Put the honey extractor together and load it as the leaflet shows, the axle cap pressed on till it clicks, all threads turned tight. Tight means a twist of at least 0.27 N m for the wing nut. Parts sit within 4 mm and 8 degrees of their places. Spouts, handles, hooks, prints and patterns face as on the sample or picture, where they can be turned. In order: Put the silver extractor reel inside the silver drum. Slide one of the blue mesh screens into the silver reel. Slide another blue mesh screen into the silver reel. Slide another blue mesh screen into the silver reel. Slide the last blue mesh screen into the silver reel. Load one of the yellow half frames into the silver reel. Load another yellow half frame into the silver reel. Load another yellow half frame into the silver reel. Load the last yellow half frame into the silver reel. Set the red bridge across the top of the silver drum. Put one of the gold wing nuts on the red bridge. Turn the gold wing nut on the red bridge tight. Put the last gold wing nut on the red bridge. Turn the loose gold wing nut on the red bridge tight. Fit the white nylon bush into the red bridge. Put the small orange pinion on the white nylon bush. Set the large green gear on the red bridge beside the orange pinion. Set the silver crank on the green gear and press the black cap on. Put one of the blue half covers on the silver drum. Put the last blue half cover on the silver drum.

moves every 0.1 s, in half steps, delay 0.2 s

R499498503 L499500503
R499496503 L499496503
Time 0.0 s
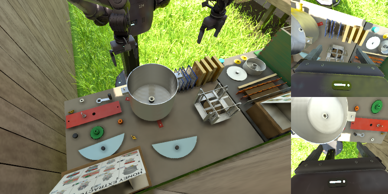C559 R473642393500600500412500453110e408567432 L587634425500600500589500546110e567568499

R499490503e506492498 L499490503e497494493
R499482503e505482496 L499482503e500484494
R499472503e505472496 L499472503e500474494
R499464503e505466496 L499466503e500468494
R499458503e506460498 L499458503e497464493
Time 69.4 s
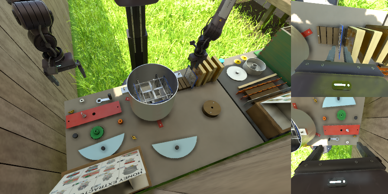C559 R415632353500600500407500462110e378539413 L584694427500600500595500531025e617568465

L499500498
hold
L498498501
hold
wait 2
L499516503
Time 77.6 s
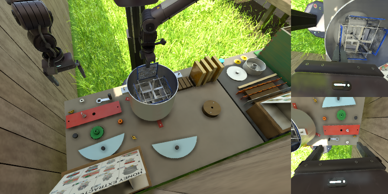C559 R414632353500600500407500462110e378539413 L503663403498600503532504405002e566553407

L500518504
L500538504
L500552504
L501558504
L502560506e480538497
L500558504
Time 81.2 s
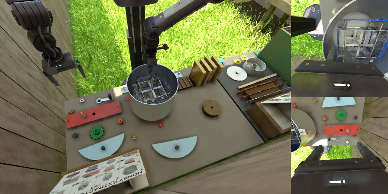C559 R414632353500600500407500462110e378539413 L508670405498600503522503402025e569561408

L598472530497542499500e591486554
L599482532497544499500e598510568
L598490530500544500500e594516579
L601498531500546500500e588514590
L601500531500546500500e581516599
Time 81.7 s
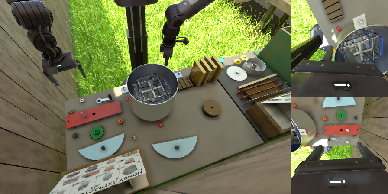C559 R415632353500600500407500462110e378539413 L534663412500600502483502401039e592553421

L599506532497546499500e572520609
Re506500493 L599512532497548499500e558522613
L596518531500548500500e543524612
L598524530500546500500e531514606
L594532531498546501500e520508598
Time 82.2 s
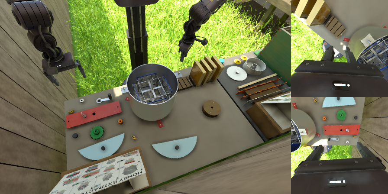C559 R415632353500600500407500462110e378539413 L561664420500600501442501418039e614558451

L591536528498544501500e508508581
L589542529499542498500
L582548528497540499500
L568554525498536501500
L553552520500530500500
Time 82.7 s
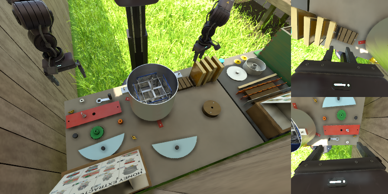C559 R415632353500600500407500462110e378539413 L587675428500600501414501449039e619561477

L532542511500520500500
L515530505498512501500
L503514503
L499502503500502500500
hold
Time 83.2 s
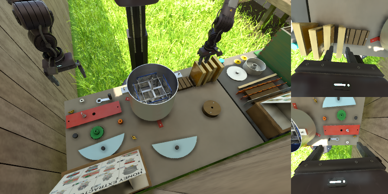C559 R415632353500600500407500462110e378539413 L598687431500600500406500467039e619562479

hold
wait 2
L498498501
L496498500
hold
L499500503
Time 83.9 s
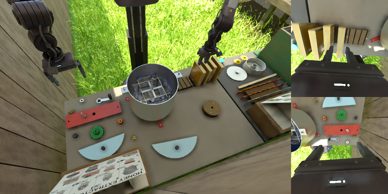C559 R415632353500600500407500462110e378539413 L598687431500600500405500468039e619562478

hold
hold
L499516503
L496534501499502498500
L498542501e496524474
L498540501
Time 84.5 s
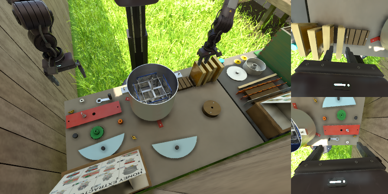C559 R415632353500600500407500462110e378539413 L597688431500600500405500468039e619563477

L500534504
L501522502
L499510503
L498502501
hold
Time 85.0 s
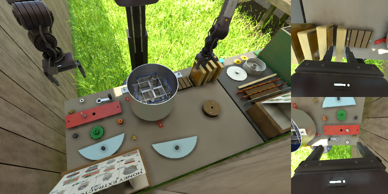C559 R415632353500600500407500462110e378539413 L597698431500600500405500469039e618568471

hold
L499498503500500500461
hold
hold
hold
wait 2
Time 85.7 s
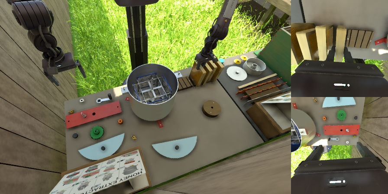C559 R415632353500600500407500462110e378539413 L597699431500600500405500469024e618568471

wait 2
L500474500
L500448500
L497428499
L494416500
L487406488
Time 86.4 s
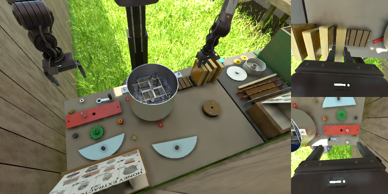C559 R415632353500600500407500462110e378539413 L597692431500600500405500469023e619566474

L478400478
L470402469
L464406463
L460410458
L454414456
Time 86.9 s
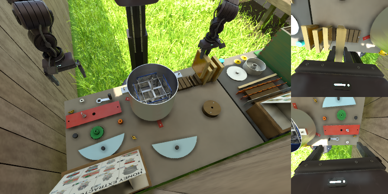C559 R415632353500600500407500462110e378539413 L592666425500600500405500468023e619560484

L447418454
Re503502497 L443420454e497488434
L440424453e496480426
L436430452e486468417
L429436451e482454412
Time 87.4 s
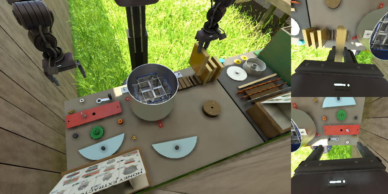C559 R415632353500600500407500462110e378539413 L578643412500600500405500468023e619558472

L427438452498502501500e469440411
L421444452e458430411
L417454454e445424412
L412466458e434424416
L408476459e424430423
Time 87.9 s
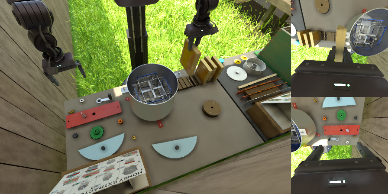C559 R415632353500600500407500462110e378539413 L558627398500600500405500469023e612544449

L411494467e424456427
L419510474
L435528483
L456544492
L480556497
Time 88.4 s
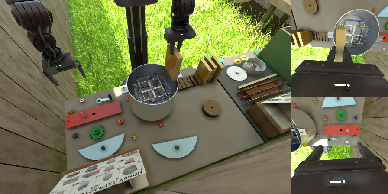C559 R414632353500600500407500462110e378539413 L534626388500600500405500469023e593530428

L494564502
L501560504
L502548506
L501532504
L501518504
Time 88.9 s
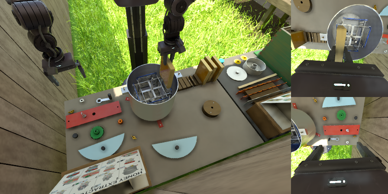C559 R415632353500600500407500462110e378539413 L529642387500600500405500469023e587538420

L501506502
hold
hold
hold
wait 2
L504496505
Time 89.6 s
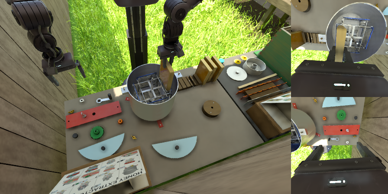C559 R414632353500600500407500462110e378539413 L529646387500600500405500469023e587542418

hold
L504496505
hold
hold
L501512502
L499526503500498500500
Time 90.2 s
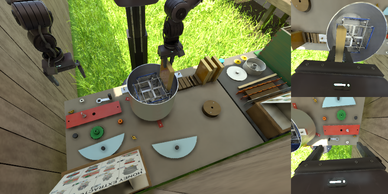C559 R414632353500600500407500462110e378539413 L529646387500600500405500469023e587541419

L500528504
L501522502
L501518502
L501514504
L501512504
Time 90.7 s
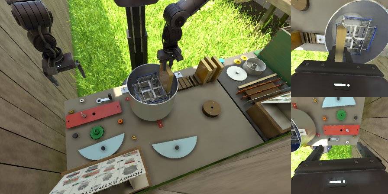C559 R414632352500600500407500462110e378539413 L529653387500600500405500469023e586545417

L501510504
L503504503
L503500501
hold
hold
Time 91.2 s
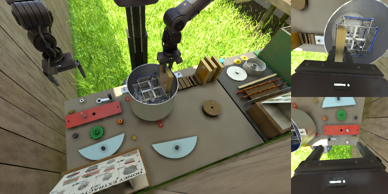C559 R414632353500600500407500462110e378539413 L529656387500600500405500469023e585548416

L501516504
L501538504
L501552504
L501558502
L501560504
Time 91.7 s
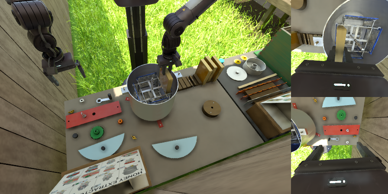C559 R414632353500600500407500462110e378539413 L529663387500600500405500469023e584550416

L501558504
L501548502e493550499
L501536504
L501524504
L501516504
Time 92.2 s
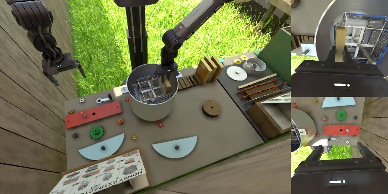C559 R414632353500600500407500462110e378539413 L529679387500600500405500469023e582562414

L501506502
hold
hold
hold
L501500504500500500516
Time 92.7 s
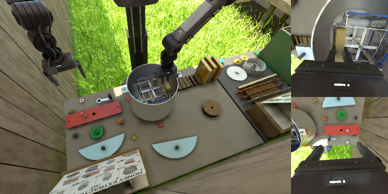C559 R414632353500600500407500462110e378539413 L529682387500600500405500469023e581566414

hold
hold
hold
hold
hold
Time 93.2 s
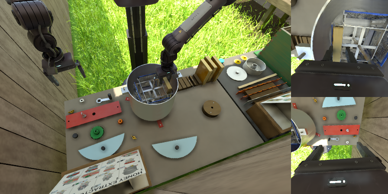C559 R414632353500600500407500462110e378539413 L529683387500600500405500469039e581566414

hold
hold
hold
L501474502
L501450502
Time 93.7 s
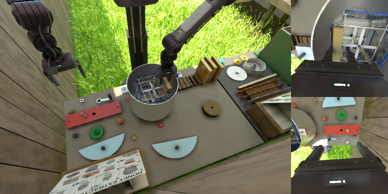C559 R414632353500600500407500462110e378539413 L529683387500600500405500469039e581566414

L503442503
L507442506
L523446515
L543450526
L563456539
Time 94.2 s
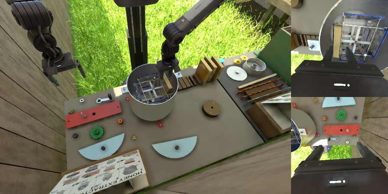C559 R414632353500600500407500462110e378539413 L529671388500600500405500469039e584559415

L582464549e568466561
L589474555e571480575
L589486557e572504588
L592496558e566514596
L591502556e560524607
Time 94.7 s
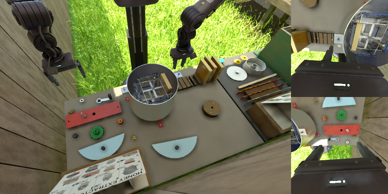C559 R415632353500600500407500462110e378539413 L550660400500600500405500469039e602551431

L591512556
L591518556
L589522555500498500500e524518604
L587528556
L586536554
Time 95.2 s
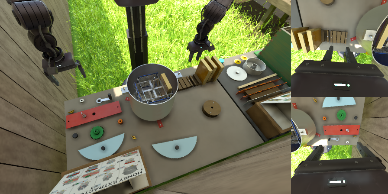C559 R415632353500600500407500462110e378539413 L575662415500600500405500468039e617556461

L583540551
L580546550
L575552548
L566558541
L553558535
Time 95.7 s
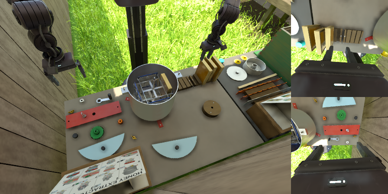C559 R415632353500600500407500462110e378539413 L599674429500600500405500468039e619560485

L532546522
L515532511
L504514505
L499502503
hold
